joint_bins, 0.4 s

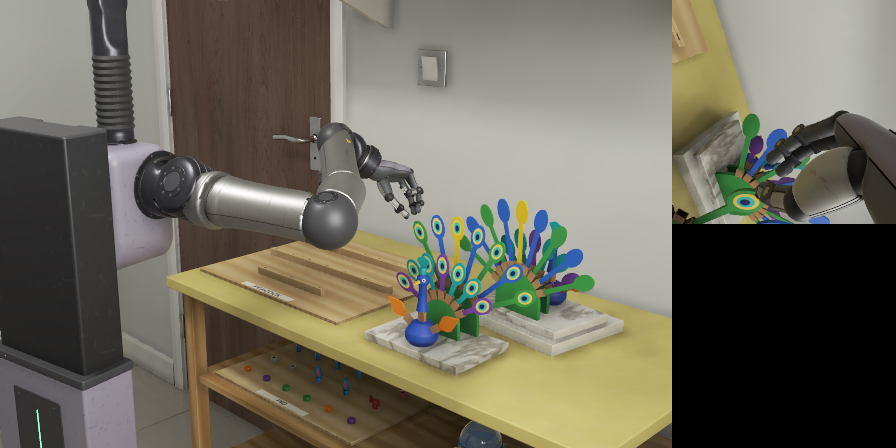R joints 150 94 45 132 -136 -89 36, 430 -378 223, 6 -52 -85, 97 -17 17, 15, tips 12 26 104, 20 54 106, 5 52 105, -9 34 53. Torso joints 731. Base. Camera -975 -1233 660, 78 57 -27, 59 -81 -1

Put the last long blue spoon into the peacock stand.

110 51 136 101 176 157 191 46 128 128 128 128 128 128 128 128 128 128 128 128 128 128 128 128
